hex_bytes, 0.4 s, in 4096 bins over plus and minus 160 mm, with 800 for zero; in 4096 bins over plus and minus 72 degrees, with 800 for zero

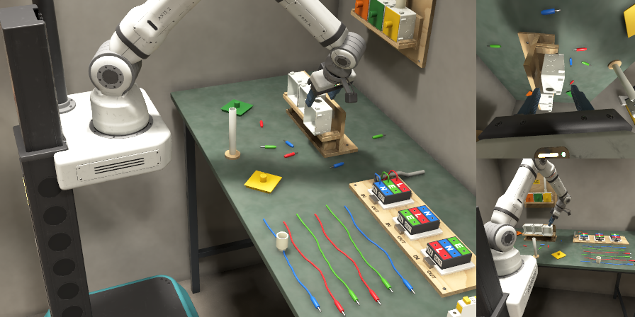R 224 841 1624, -18 84 51, -89 8 -45, 61. Base. Camera 1015, 0 54 84, 100 0 0

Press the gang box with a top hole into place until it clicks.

73C9538697889D6471643800800800
